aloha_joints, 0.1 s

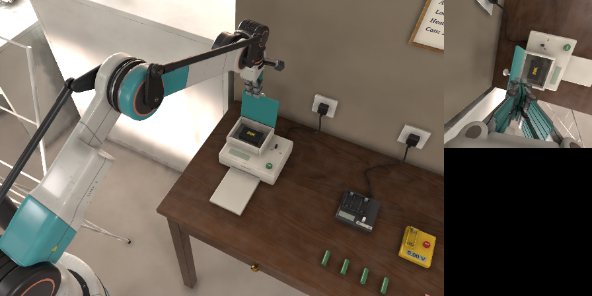R joints -39 62 112 1 81 -96, 714 553 1032, 11 11 -99, -70 -70 -15, 0. Torso joints 233. Camera 345 -337 1932, 17 60 -78, 96 -29 -1
[-0.674, 1.090, 1.950, 0.019, 1.407, -1.682, 0.00, 0.233]

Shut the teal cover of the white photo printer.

[-0.698, 1.178, 1.856, 0.021, 1.364, -1.659, 0.00, 0.233]
